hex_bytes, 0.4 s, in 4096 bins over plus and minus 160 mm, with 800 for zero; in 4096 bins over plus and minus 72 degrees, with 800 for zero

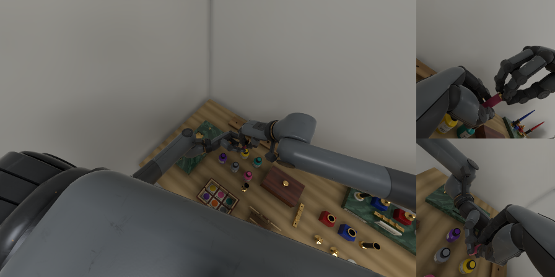R 144 536 287, 1 100 0, -70 1 72, 6, tips 17 36 123, 24 53 123, 6 62 125, -14 42 56. L 145 585 296, 86 1 -50, -50 2 -86, 8, tips 17 -34 123, 25 -59 124, 6 -59 124, -14 -43 56. Base. Head 20 60. Camera 729, 0 87 50, 100 0 0

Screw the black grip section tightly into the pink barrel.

800800800800800800C0E7FD7BB80080986980880081C7FE8007EC861800800800800800800FFF800800800800800800800800800800800800800800800800800
